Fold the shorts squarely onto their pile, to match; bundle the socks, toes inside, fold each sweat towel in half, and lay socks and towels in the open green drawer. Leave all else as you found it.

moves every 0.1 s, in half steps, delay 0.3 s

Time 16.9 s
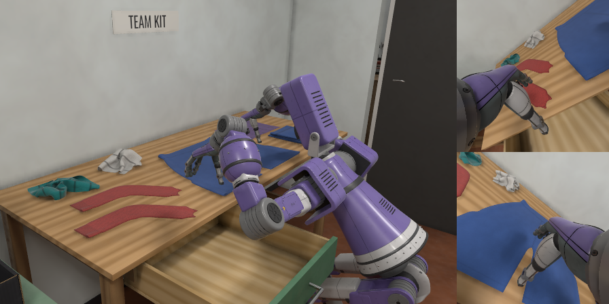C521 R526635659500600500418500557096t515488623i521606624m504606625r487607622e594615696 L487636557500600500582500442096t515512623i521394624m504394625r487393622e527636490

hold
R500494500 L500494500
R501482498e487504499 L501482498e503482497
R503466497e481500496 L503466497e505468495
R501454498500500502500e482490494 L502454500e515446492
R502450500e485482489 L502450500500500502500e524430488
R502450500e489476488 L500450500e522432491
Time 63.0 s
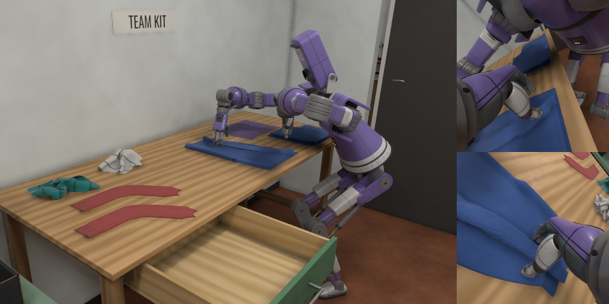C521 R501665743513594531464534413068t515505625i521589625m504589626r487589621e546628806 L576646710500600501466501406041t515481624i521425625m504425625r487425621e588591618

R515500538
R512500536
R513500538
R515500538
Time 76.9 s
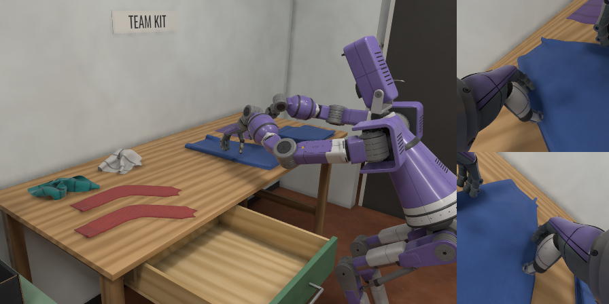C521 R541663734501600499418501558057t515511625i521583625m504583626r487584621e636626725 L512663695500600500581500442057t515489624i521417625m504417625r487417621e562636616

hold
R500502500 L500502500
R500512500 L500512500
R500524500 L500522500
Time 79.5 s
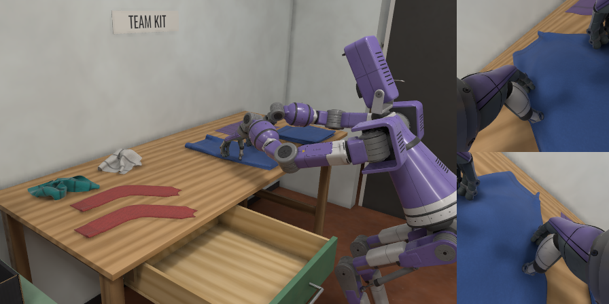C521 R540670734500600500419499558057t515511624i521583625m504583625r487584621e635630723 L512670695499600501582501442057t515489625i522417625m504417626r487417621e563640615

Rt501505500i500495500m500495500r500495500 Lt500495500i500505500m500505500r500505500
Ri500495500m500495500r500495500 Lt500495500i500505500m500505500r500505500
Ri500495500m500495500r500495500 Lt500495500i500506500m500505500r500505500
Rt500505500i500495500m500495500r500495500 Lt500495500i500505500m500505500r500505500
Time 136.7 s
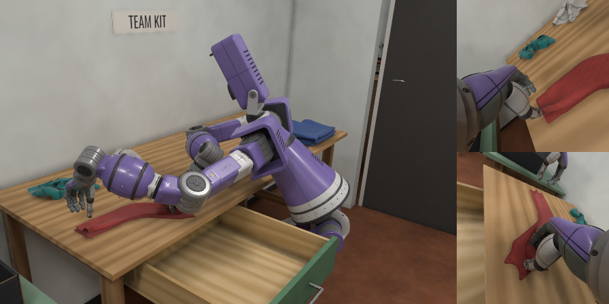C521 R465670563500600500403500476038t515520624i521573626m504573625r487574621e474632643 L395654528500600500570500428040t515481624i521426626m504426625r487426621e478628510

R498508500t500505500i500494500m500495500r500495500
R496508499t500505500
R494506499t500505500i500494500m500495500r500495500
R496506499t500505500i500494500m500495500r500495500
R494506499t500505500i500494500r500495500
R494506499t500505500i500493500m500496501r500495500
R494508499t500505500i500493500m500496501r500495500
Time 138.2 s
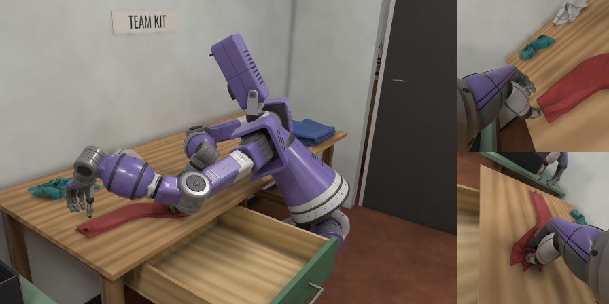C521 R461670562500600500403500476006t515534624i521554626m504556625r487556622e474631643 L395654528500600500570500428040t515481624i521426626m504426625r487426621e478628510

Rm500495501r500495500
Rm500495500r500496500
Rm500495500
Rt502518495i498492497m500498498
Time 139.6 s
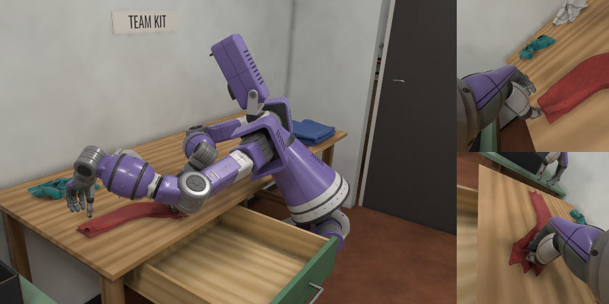C521 R460670562500600500403500476001t515533625i521549625m504550625r487547622e474631643 L395654528500600500570500428040t515481624i521426626m504426625r487426621e478628510

R477464499493496497500e490452519
R473462500493496497500e492452518
R469464501494494499500e493454516
R469466499494494501500e495454515
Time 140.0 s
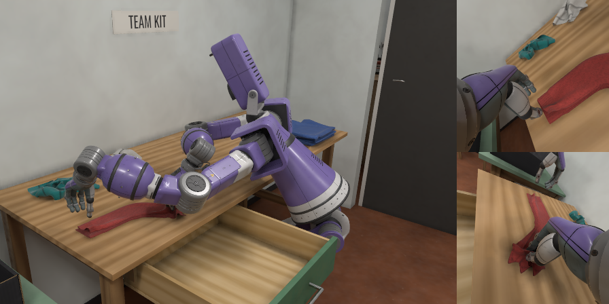C521 R457665562501600497403500475001t515534625i521549625m504550625r487547622e472623645 L394654528500600500570500428040t515481624i521426626m504426625r487426621e478628510

R467468499492494502500e496456519
R465470498492494502500e498458519
R465476498492494502500e500462516
R460482495492494502500e500476510
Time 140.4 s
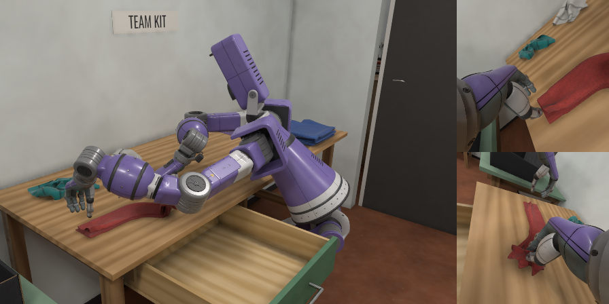C521 R450657562501600492404499470001t515534625i521549625m504550625r487547622e471614649 L394654528500600500570500428040t515481624i521426626m504426625r487426621e478628510

R458494495492492500500e498496511
R459508493494492499500
R459518491494494499500 L500502500500498500500
R460522489494494499500
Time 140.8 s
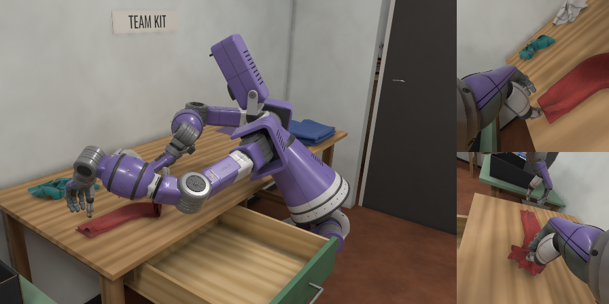C521 R443653561501599487406497467001t515534625i521549625m504550625r487547622e471609652 L394653528500600500570500428040t515481624i521426626m504426625r487426621e478628510

R465524490492494500500 L500500500
R465528492492494500500
R468532493494496501500
R472536492494496501500
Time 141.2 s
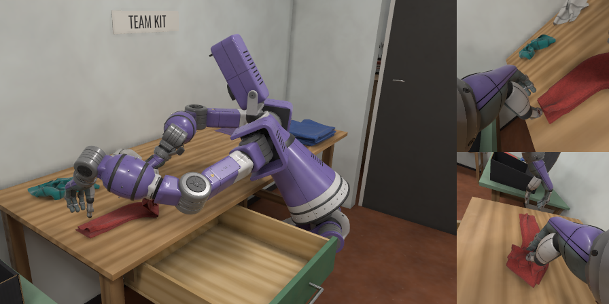C521 R434657559503599483408496462001t515534625i521549625m504550625r487547622e471614651 L395654528500600500570500429040t515481624i521426626m504426625r487426621e479628509

R478532493494496499500
R483526496
R491516498
R498506499
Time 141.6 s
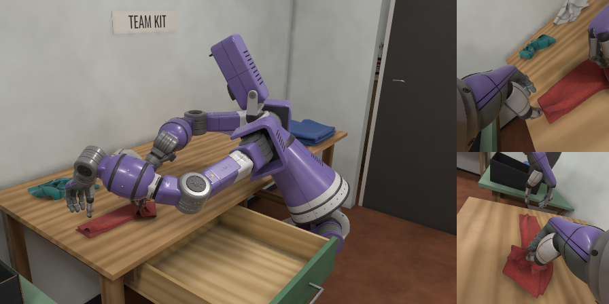C521 R428664557503597478409494459001t515534625i521549625m504550625r487547622e471620650 L394654528500600500570500429040t515481624i521426626m504426625r487426621e479628509

hold
hold
hold
hold
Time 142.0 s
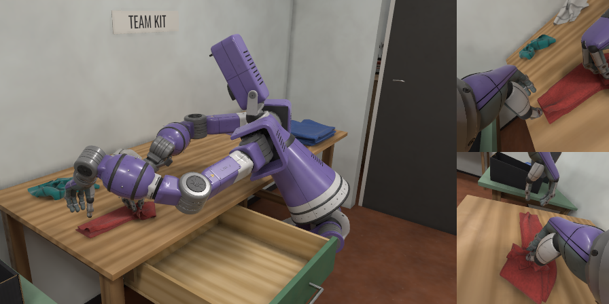C521 R427666556504597477409494459001t515534625i521549625m504550625r487547622e471621650 L394654528500600500570500429040t515481624i521426626m504426625r487426621e479628509

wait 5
R499496502
R499488502498502500500
R497480507498504500500
R496478511499508502500e498480509
R493484514500512502500
R489498515500514500500
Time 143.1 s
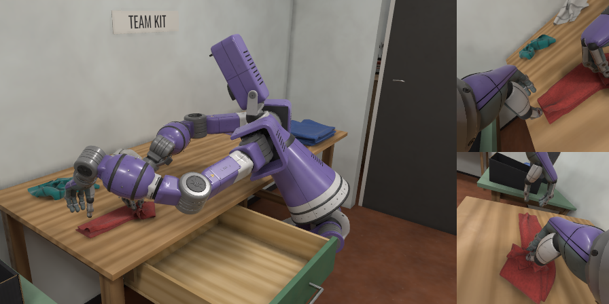C521 R426663557503597476408493461001t515534625i521549625m504550625r487547622e471620651 L394654528500600500570500429040t515481624i521426626m504426625r487426621e479628509

R489512513500512500500
R490520510500508500500
R494522508500506500500
R495518505
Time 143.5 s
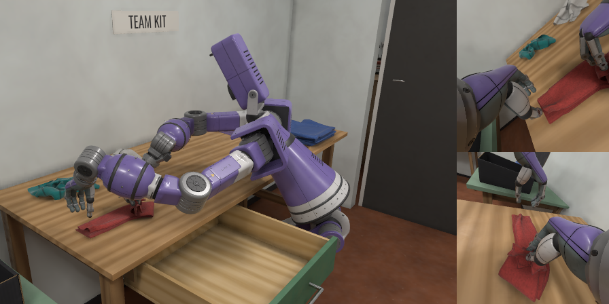C521 R424663560500597476405493469001t515534625i521549625m504550625r487547622e470618652 L394654528500600500570500429040t515481624i521426626m504426625r487426621e479628509

R497510503
hold
hold
hold
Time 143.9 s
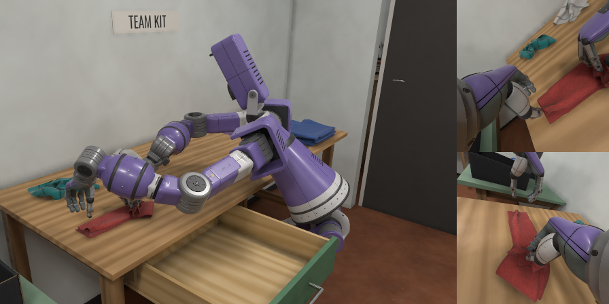C521 R423666561500597476405493471001t515534625i521549625m504550625r487547622e470620652 L394654528500600500570500429040t515481624i521426626m504426625r487426621e479628509

Rt504532486i498482491m500494496r500502500
Rt502516494i499497497m500504499r499510501
Rt500496499i500514500m500512500r499515500
Rt500489500i500518501m501517501r500517500
Rt500485501i500518500m501517501r501511499
Rt500487501i500510500m500510501r501509500
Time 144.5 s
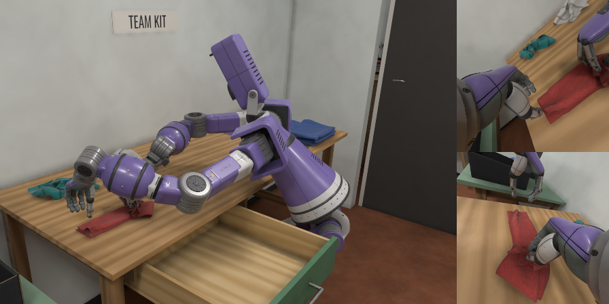C521 R423666561500597476405493471008t515535623i521557625m504558624r486559622e470620652 L394654528500600500570500429040t515481624i521426626m504426625r487426621e479628509

Rt500492500i500503499m500503500
Rt500495500
Ri500499500
Rt500499500
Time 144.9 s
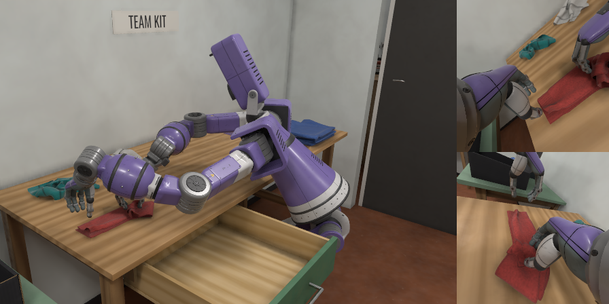C521 R423667561500597476405493471035t515520624i521570625m504571625r488570622e470620652 L394654528500600500570500429040t515481624i521426626m504426625r487426621e479628509

Rt500501499
Rt500502500
R500496498t500503500 L500498500500496500500
R500488498t500503500 L502494500500490500500
R497476497502498500500t500503500 L502490500500480500500
R496468499502496501500 L502488500500470502500
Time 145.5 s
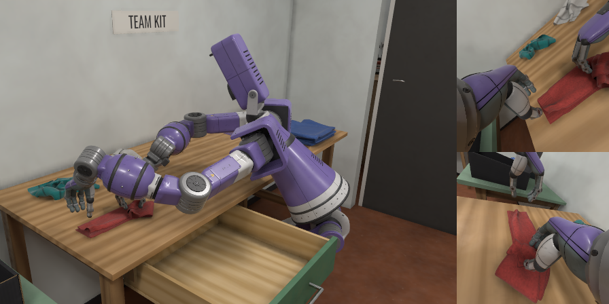C521 R423666561500597476405493471034t515521624i521570625m504570625r488570622e470620652 L394654528500600500571500430040t515481624i521426626m504426625r487426621e479628509

R496462501504496501500 L502490500500464502500
R497460505506496501500 L502494500500462500500
R497460513508496500500 L500498500500462500500
R500460525510494500500e498466511 L500500500502462500500
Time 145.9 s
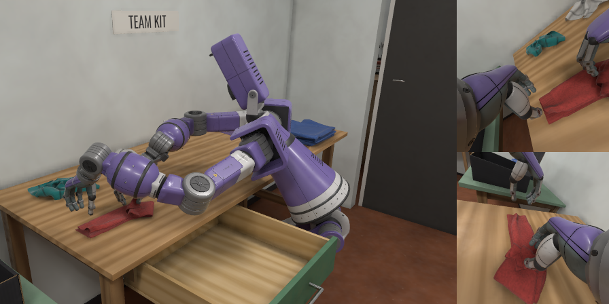C521 R422660561500598478405493469031t515523624i521570625m504570625r488570622e471617651 L395651528499600500583500445040t515481624i521426626m504426625r487426621e483627506

R501460539513494501500e500460527 L500500500502462500500
R504460552513494501500 L500502502500462500500
R508464560512496499500 L500502502500464500500
R509468566510496500500e500464553 L500506502500466500500
